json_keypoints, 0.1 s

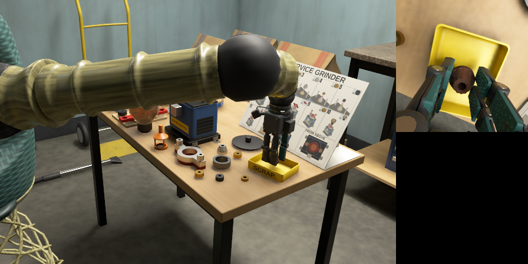R 760 -450 51, -1 0 -100, 100 4 -1, 33. Base. Camera -153 -1059 611, 63 66 -41, 73 -68 2
{"arm": {"points": [760.7, -449.7, 170.6, 733.3, -450.9, 50.8, 786.1, -448.6, 50.4]}, "base": [0.0, 0.0, 0.000]}

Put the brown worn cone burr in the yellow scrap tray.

{"arm": {"points": [759.9, -450.4, 155.6, 734.7, -451.5, 35.7, 783.8, -449.3, 35.4]}, "base": [0.0, 0.1, 0.000]}
